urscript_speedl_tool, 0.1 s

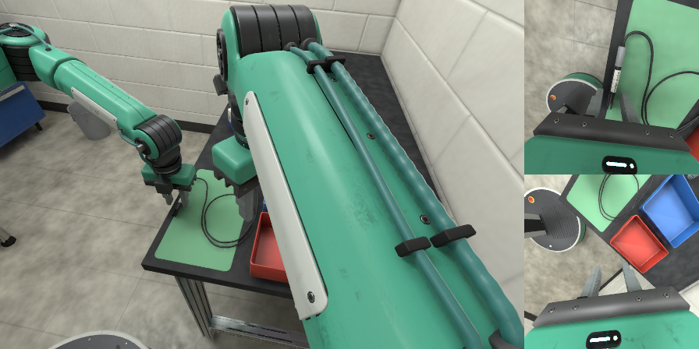R 9 289 231, 0 100 0, 73 0 69, 40. L -197 528 418, 0 100 0, 99 0 -14, 32. Camera 552, 3 71 71, 100 -5 0

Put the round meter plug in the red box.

speedl(in_tool([0.000, 0.000, 0.000, 0.00, 0.00, 0.00]), a=5) # right
rq_move(162) # right
speedl(in_tool([0.003, 0.000, 0.031, 0.00, 0.00, 0.00]), a=5) # left
rq_move(180) # left
